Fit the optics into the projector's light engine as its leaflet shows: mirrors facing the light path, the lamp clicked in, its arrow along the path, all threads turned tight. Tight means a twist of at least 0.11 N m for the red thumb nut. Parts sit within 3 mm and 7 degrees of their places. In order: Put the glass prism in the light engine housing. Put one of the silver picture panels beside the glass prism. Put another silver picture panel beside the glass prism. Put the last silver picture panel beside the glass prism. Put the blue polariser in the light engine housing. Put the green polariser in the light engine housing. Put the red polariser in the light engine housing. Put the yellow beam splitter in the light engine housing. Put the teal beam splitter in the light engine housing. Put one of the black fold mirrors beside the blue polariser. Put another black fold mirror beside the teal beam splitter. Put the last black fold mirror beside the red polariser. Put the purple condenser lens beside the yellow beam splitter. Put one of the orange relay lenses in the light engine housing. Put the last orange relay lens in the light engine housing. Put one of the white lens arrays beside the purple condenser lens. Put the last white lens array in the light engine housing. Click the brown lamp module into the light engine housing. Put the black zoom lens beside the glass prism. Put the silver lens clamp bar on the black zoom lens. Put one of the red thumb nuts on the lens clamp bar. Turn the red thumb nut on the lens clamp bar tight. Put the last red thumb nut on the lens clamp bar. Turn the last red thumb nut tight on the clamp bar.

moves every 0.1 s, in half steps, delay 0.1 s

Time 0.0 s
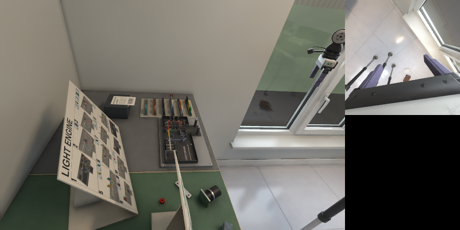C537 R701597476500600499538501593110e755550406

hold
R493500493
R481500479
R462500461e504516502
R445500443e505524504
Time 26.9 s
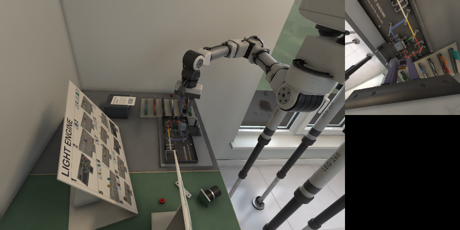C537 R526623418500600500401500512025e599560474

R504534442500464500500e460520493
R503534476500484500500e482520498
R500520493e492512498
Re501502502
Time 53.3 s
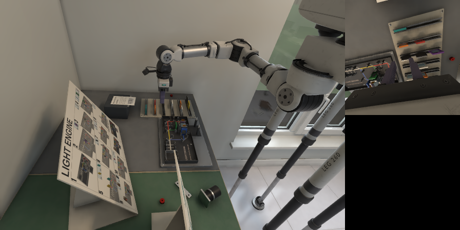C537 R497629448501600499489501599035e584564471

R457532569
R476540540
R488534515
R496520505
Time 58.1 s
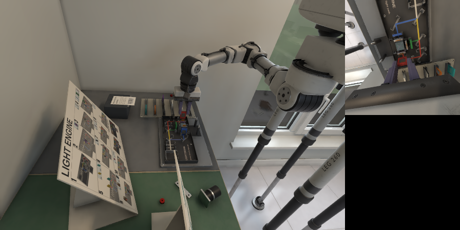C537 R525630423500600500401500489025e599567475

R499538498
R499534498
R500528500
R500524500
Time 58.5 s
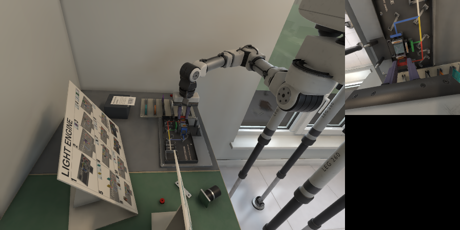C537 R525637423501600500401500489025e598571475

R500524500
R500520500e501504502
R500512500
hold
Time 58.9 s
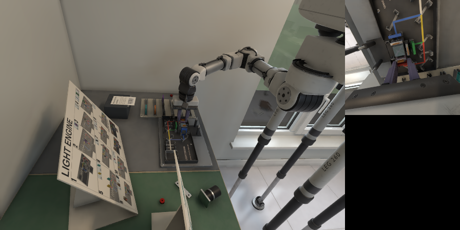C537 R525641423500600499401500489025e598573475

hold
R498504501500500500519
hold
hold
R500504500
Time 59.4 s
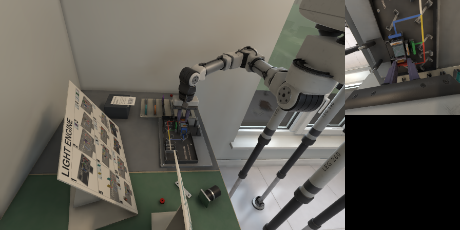C537 R525641423500600500401500489030e598573475

hold
hold
R500496500
R500478500
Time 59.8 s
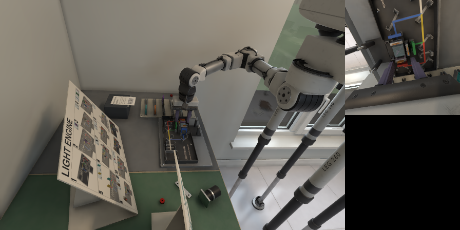C537 R525642423500600500401500489044e598573475

R501458504500504500500
R506442520500520500500
R511440538500542500500e537464504
R516460564500568500500
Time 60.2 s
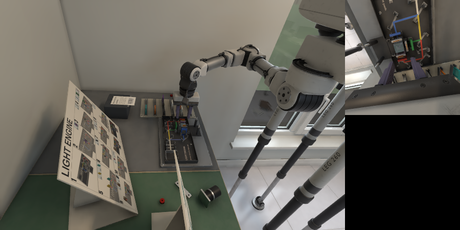C537 R526634424500600500400500494044e600570475

R521484582500586500500
R525498592500596500500e564496503
R526500593500598500500e563494501
R526500593500598500500e557492498
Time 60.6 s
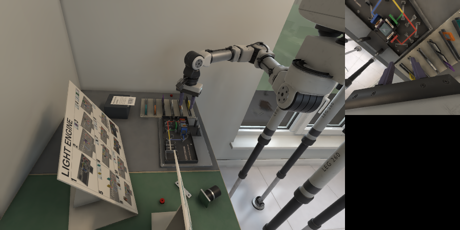C537 R529629440500600500413500549044e612566476

R525502592500596500500e551494497
R523512588500592500500e541500497
R520522578500582500500
R513536552502554499500
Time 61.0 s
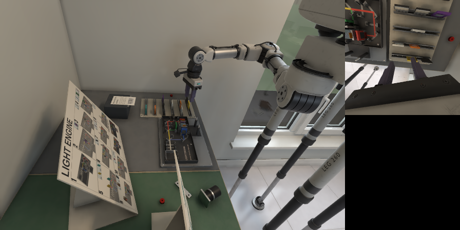C537 R534630459500600499463501593044e623565476

R508542526502528499500
R501530509
hold
hold
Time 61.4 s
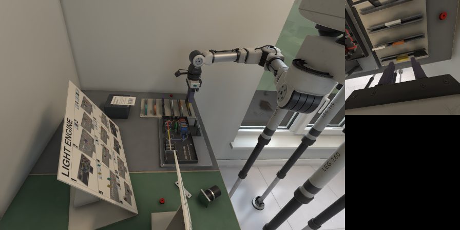C537 R536637466500600499489501599044e626569476

hold
R500500500
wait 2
R500516500
R502530499
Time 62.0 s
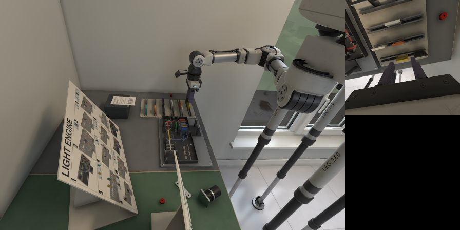C537 R536637466500600500489500599044e626569476

R501532497
R500526500
R500514500
R500506500
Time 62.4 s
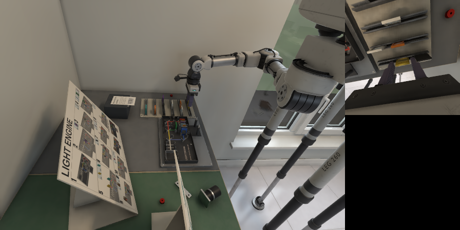C537 R536643466500600500489500599044e625573476

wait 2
R500500500500500500460
R500500500500500500460
R500500500500500500460
hold
R500500500500500500460
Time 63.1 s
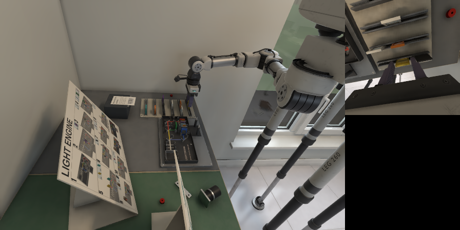C537 R536644466500600500489500599040e625573476

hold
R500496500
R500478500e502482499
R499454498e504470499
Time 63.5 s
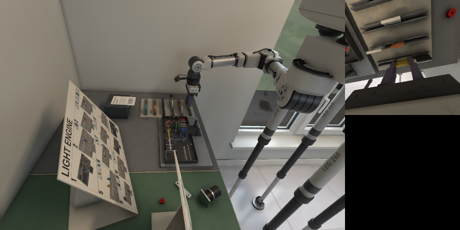C537 R536643466500600500489500599035e625573476

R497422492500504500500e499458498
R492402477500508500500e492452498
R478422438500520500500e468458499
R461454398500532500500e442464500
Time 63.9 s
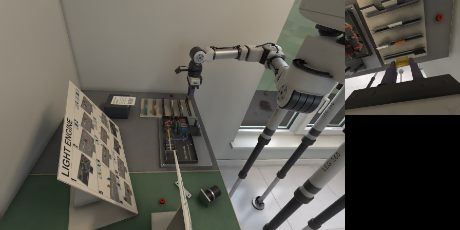C537 R536629464500600500492500600036e625565476

R453482375500540500500e421478500
R451494369498542501500e408484496
R453500368498542501500e401486492
R451502369498544501500e391488484
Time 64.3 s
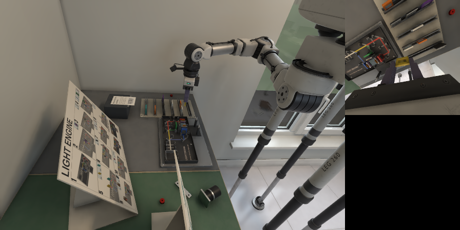C537 R527623441500600501517499598035e610559475

R451500369498544501500e385492475
R451500369498542501500e385492468
R456506376498540501500e386494458
R460514390498536501500e399496457
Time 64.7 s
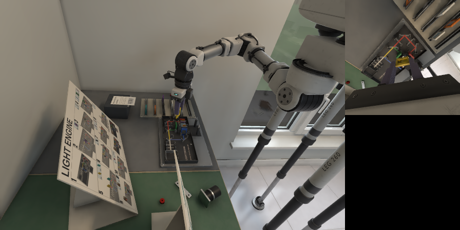C537 R517623414500600500546500589035e587557471

R472526425498526501500
R483534461498514501500
R494528487
hold
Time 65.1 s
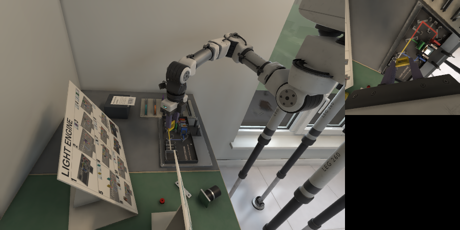C537 R511628397500600500562500578035e571558464

R500502500
hold
hold
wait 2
R501516502
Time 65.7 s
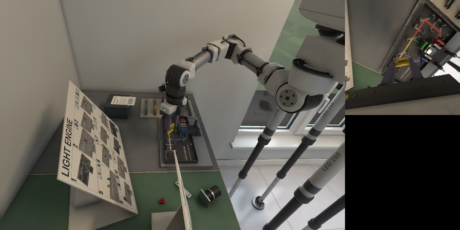C537 R511629397500600499562501578035e571559464

R501532502
R503540501
R500534500
R500528500
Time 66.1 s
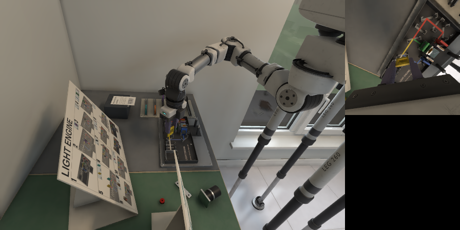C537 R511635397500600499562500578035e570562464

R500526500e497506499
R500524500
R500520500
hold
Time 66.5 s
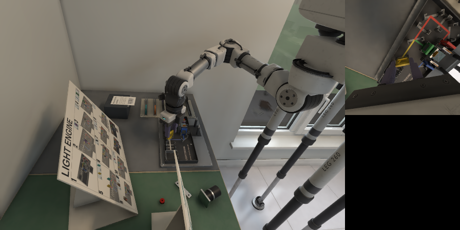C537 R511640397500600499562501578035e570564464

R501504502
hold
hold
R501504502502502499510
R501504502502502499509
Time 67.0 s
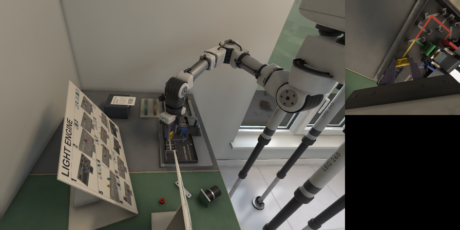C537 R511641397500600499562501578035e570565464

R500504500500500500500
hold
hold
R501500502
R501490502
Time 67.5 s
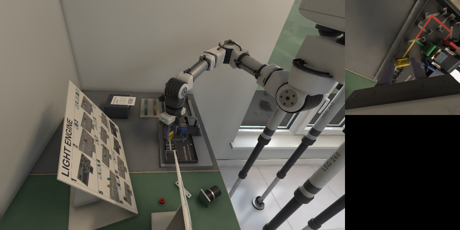C537 R511642397500600500563500578044e569565464

R500470500
R492450510500494500500
R478436529500486500500
R459446558500474500500e515478504
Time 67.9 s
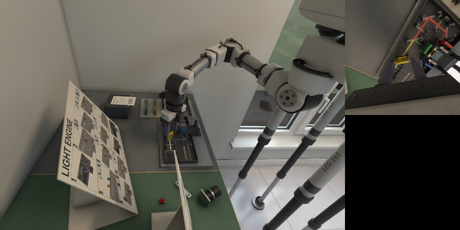C537 R511636398500600500561500579044e570562464

R442472586500462500500e513494506
R430494604500454500500e509510506
R426502609500450500500e498514501
R424500610502448499500e491514497
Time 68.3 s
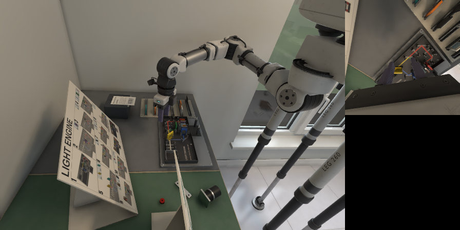C537 R500629413500600499541501591044e573561466

R424500610503450501500e483514492
R427506604501452502500e479518490
R434518596501456502500e468522485
R451530574501466502500e475524488
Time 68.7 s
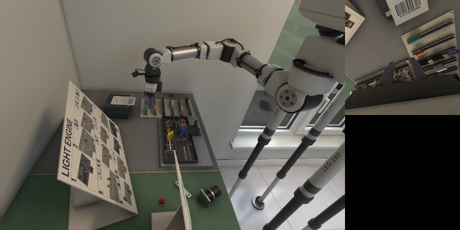C537 R485630436500600499506501600044e570564464

R470540542501480502500
R487536516501490502500
R496522505
R498506501
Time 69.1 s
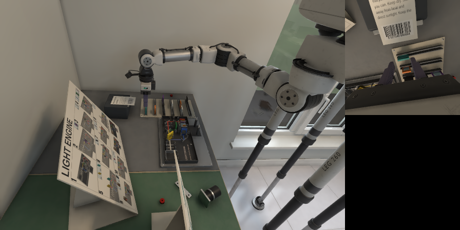C537 R478636446500600499489501599044e566569462

hold
hold
hold
hold
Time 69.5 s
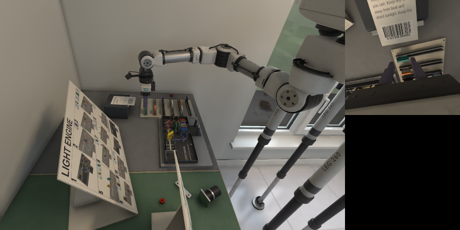C537 R478637446500600499489501599044e566570462

hold
R501516502
R499532503
R499536503
R500528500
R500514500
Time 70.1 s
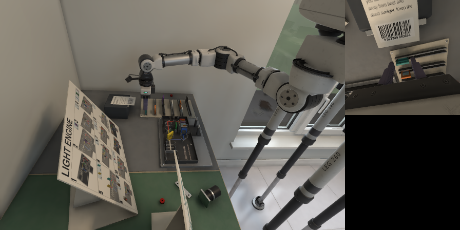C537 R478642446500600499489501599044e566572462

R500506500
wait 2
R500500500500500500460
R500500500500500500460
R500500500500500500460
hold
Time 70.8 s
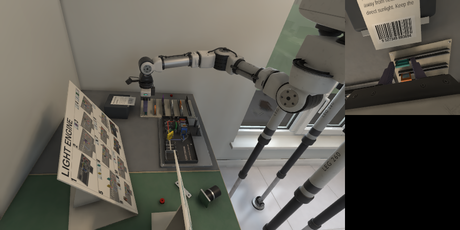C537 R478644446500600499489501599044e566574462

hold
R500500500500500500464
R500496500
R500478500
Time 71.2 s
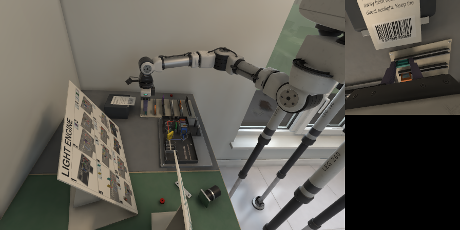C537 R478644446500600499489501599035e566574462

R502452499500502500500e497468499
R507418493500506500500e507452503
R517400482500512500500e516446506
R546418450500532500500e530448513
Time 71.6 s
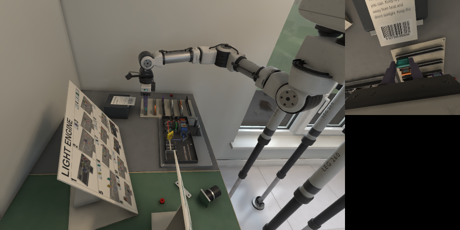C537 R478635446500600500491500600035e567568463

R574454420499554498500e544458519
R592484403499566498500
R596496398499568498500
R593506402499566498500e532482512
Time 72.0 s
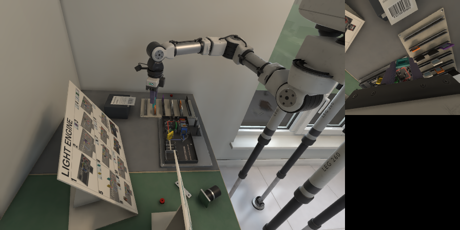C537 R491623432499600500523500597035e575559466

R584514410499560498500e521482506
R557530438499542498500
R531540467497524499500
R511530488
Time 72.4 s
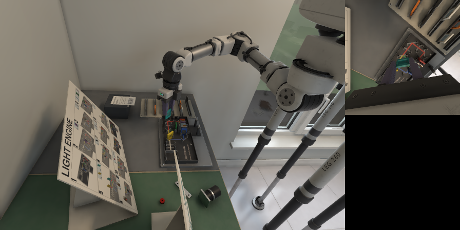C537 R508626415500600501559499581035e580556468

R505514497
hold
hold
hold
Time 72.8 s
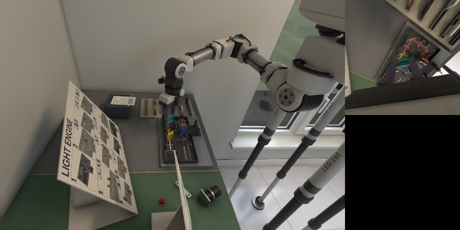C537 R509630413500600499563501578035e580559468

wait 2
R499516498
R497534499
R498540501
R500534500e494512499
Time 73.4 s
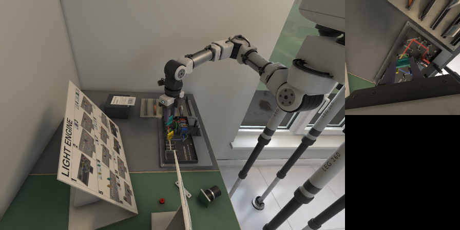C537 R509633413500600499562501578035e579560468

R500528500
R500526500
R500524500
R500520500
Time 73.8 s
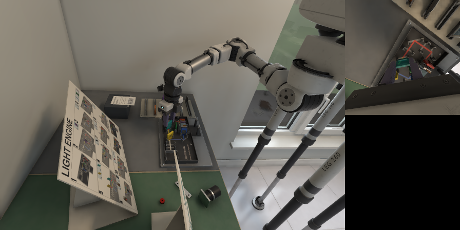C537 R509639413500600499562501578035e579563468

R500512500
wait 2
R500506500500500500510
R500506500500500500509
hold
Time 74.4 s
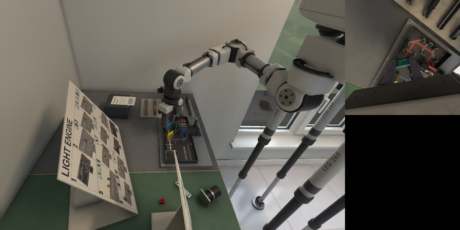C537 R509641413500600500563500578035e578564468

hold
hold
hold
R500486500
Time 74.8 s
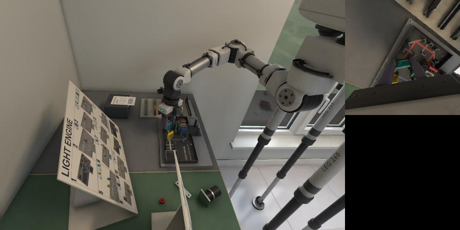C537 R509642413500600499563500578044e578565468

R500466500
R497446517500490500500
R491436544500472500500e522468504
R482448582502450499500e533474509
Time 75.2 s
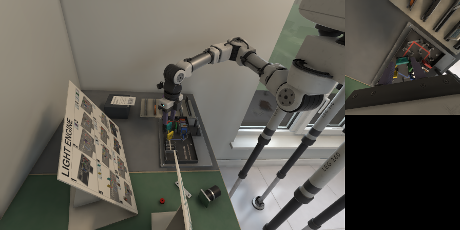C537 R508634415500600499559501581044e579562469

R476472612502430499500e535496513
R472498627500420500500e530518513
R472516624500420500500e525526512
R479530598500436500500e509526506
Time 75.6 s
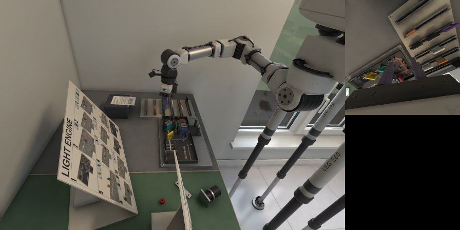C537 R503630438500600499513501599044e586561471

R488542558502462499500
R496538522502484499500
R498522504
hold
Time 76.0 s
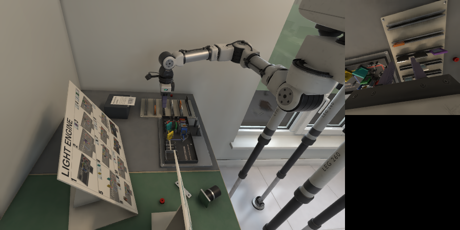C537 R501637449501600499489501599044e587566472

R500502500501500502500
hold
hold
hold
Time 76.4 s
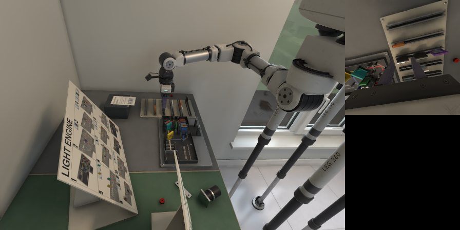C537 R501637449500600500489500599044e587566472

hold
R500514500
R500530500
R500534500
R500528500
R500516500
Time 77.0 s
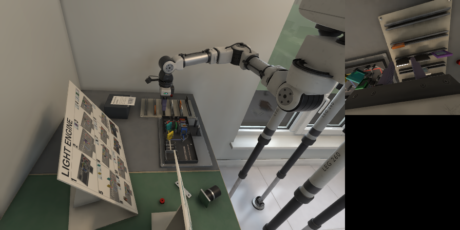C537 R501642449500600500489500599044e587569472

hold
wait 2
R500500500500500500460
R500500500500500500460
R500500500500500500460
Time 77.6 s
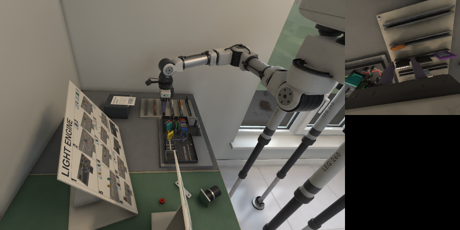C537 R501644449500600500489500599044e587570472

hold
R500500500500500500464
hold
R500490500
R500470500
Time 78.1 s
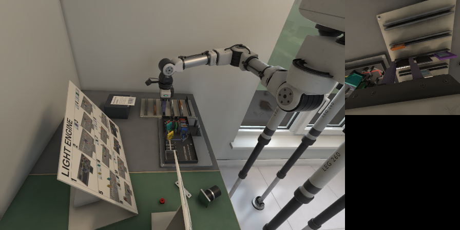C537 R501644449500600500489500599035e587570472

R499442498e504466499
R501416497500496500500e503454498
R509412482500476500500e508450497
R523430456499444498500
